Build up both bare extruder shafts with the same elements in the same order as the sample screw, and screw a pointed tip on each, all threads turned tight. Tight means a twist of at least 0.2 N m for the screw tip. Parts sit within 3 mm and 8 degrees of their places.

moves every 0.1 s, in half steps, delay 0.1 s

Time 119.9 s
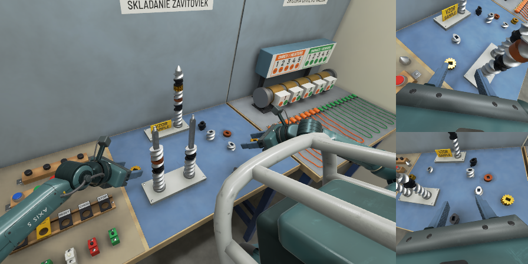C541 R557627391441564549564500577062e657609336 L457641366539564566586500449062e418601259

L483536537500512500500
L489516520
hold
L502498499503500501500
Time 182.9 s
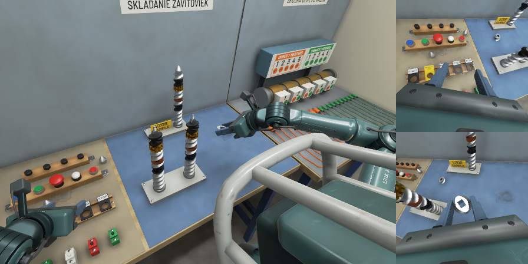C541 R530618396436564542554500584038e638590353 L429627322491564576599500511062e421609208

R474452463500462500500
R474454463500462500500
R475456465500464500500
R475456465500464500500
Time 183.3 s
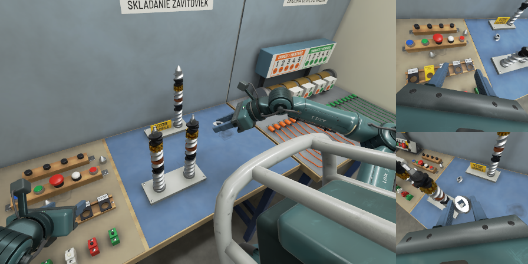C541 R525608388427564522529500596038e636589354 L429627322491564576599500511062e421609208

R475456465500464500500
R477456464500464500500
R479460465501466502500
R482466473501472502500
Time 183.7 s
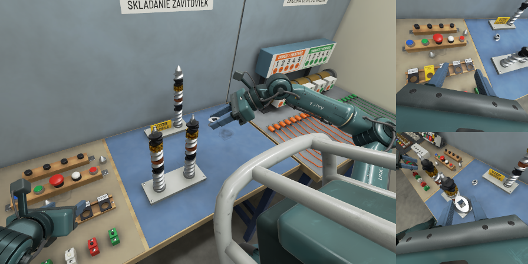C541 R519599380424565502503500600038e630587357 L429627322491564576599500511062e421609208

R487476479500480500500e481486506
R494488490500490500500
R498496496
hold
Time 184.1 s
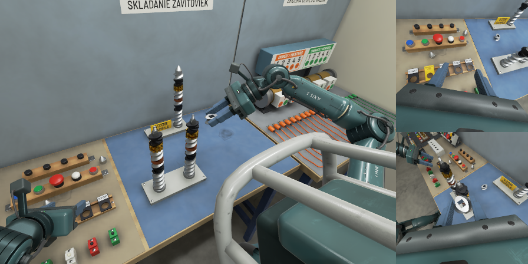C541 R517593375424564490487500599038e626584358 L429626322491564576599500511062e421608208

hold
R489482500
R476464499
R462456496
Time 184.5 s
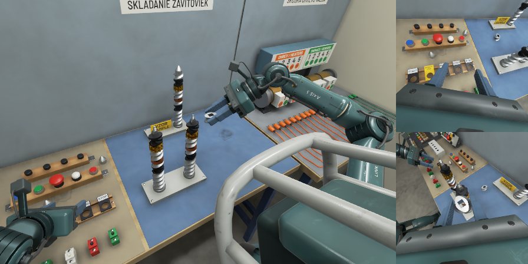C541 R515591375424564490487500599038e625584358 L429627322491564576599500511062e421608207

R453462496
R451478496
R455496495
R472510496
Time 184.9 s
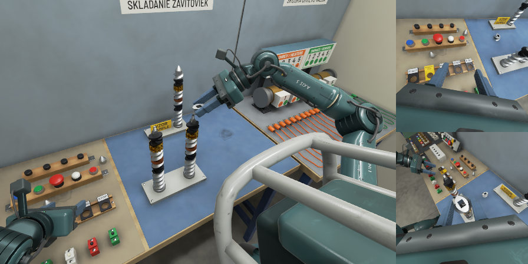C541 R505585374424564490487500599038e616578360 L429627322491564576599500511062e421608208

R488520498
R498524501
R500526500
R500526500
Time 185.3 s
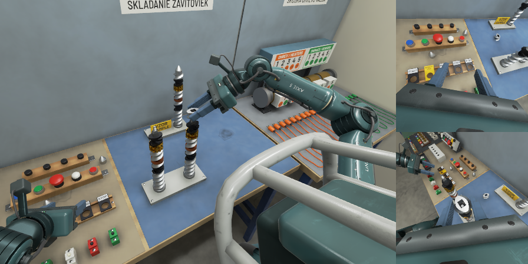C541 R503590374424564490487500599038e614580361 L429627322491564576599500511062e421608208

R502524499
R502524499
R500524500e506502498
hold
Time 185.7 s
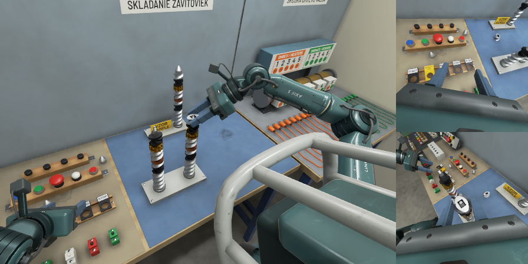C541 R503594373424564490487500599038e615581362 L429627322491564576599500511062e421608207

R500506500
hold
hold
R500506500499500498524
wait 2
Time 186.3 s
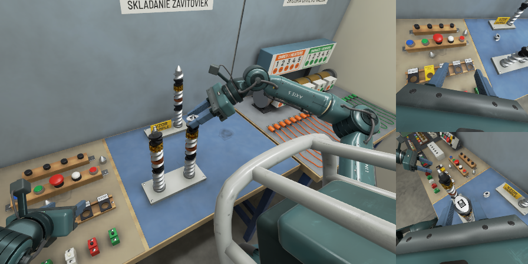C541 R503595373424564491488499599041e615581361 L429627322491564576599500511062e421609208

R500500500
hold
hold
hold
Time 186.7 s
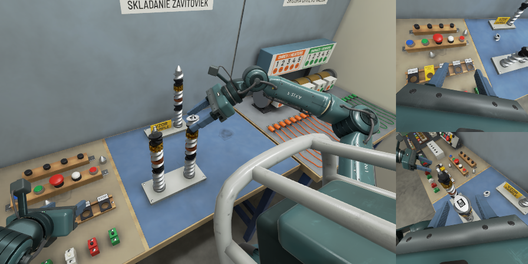C541 R503595374424564491487500599062e615581361 L429627322491564576599500511062e421609208

hold
R522494502 L505478502500508500500
R548490506500502500500 L508454503500516500500
R575490510500508500500 L511426500500526500500
R592496514500516500500 L512410497500534500500e499466513
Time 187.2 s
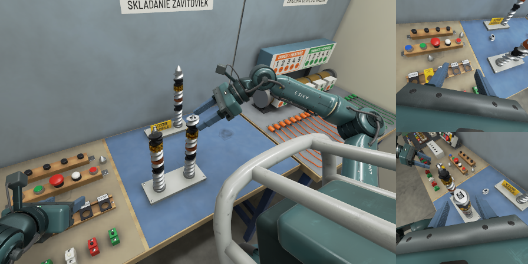C541 R512594375424564493490500600062e623583359 L430618322500564577600500501062e420606209

R604506516500524500500 L515414505500536500500
R607518519500530500500 L518436518500532500500
R601526519500534500500 L525474544499528498500
R597532521499536498500 L531500565499526498500
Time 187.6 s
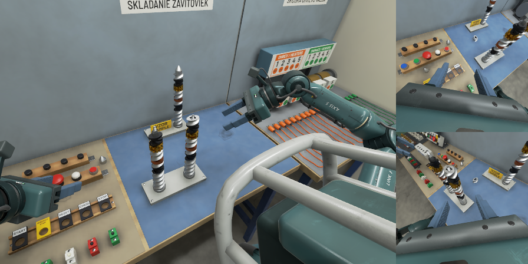C541 R532596378423564507508499600062e637589353 L434604324516564575598500479062e420599213

R591540521499536498500 L537524580500522500500
R581548523499536498500 L538538588503518501500
R563560526499536498500 L538548588502516499500e499466581
R544572529500536500500 L538552588500514500500
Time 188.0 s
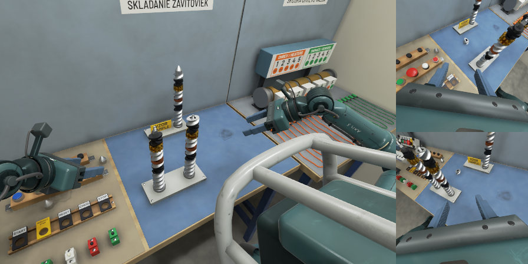C541 R550605383428564527535500594062e652600342 L442610342528564571593500463062e418590227

R527582530500536500500 L538554588500514500500
R516582528500534500500 L538554586502514499500
R510568524499528498500 L536556587502514499500
R507548517500520500500 L538556586500512500500
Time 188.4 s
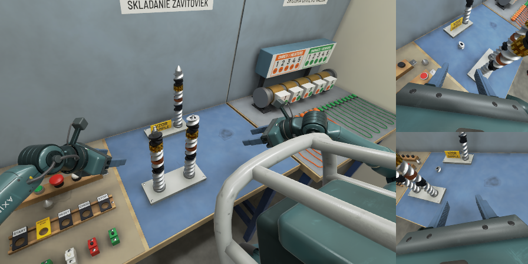C541 R556622390437564544558500582062e657608337 L450621361536564568588500453062e419586247

R504526509500512500500 L539556585501514502500
L539556585501514502500
L539556585502514499500
L539556585502514499500
